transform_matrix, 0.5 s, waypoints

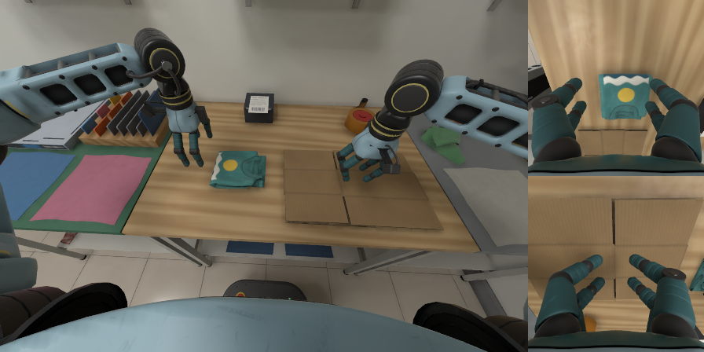R 415 -217 122, 0 -1 -100, 0 100 -1, 34, tips 19 -25 131, 19 25 131, -19 25 131, -19 -25 131. L 463 204 141, 0 0 -100, 100 0 0, 90, tips 18 53 131, 19 -53 131, -19 -52 131, -19 53 131. Base. Head 3 54. Camera 127 9 492, 58 3 -82, 5 -100 0
right matrix: -1.000 -0.002 -0.002 0.415 -0.002 1.000 -0.006 -0.217 0.002 -0.006 -1.000 0.122; gripper: 0.034; thumb: 0.019 -0.025 0.131; index: 0.019 0.025 0.131; middle: -0.019 0.025 0.131; ring: -0.019 -0.025 0.131
left matrix: -0.002 1.000 0.004 0.463 1.000 0.002 -0.001 0.204 -0.001 0.004 -1.000 0.141; gripper: 0.090; thumb: 0.018 0.053 0.131; index: 0.019 -0.053 0.131; middle: -0.019 -0.052 0.131; ring: -0.019 0.053 0.131
base: 0.000 0.000 0.000
head: 0.050 0.951

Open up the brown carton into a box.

right matrix: -1.000 -0.002 -0.001 0.415 -0.002 1.000 -0.003 -0.219 0.001 -0.003 -1.000 0.121; index: 0.019 0.026 0.131
left matrix: -0.001 1.000 0.004 0.463 1.000 0.001 0.002 0.202 0.002 0.004 -1.000 0.141; thumb: 0.018 0.052 0.131; ring: -0.019 0.052 0.131
base: -0.002 -0.131 0.000
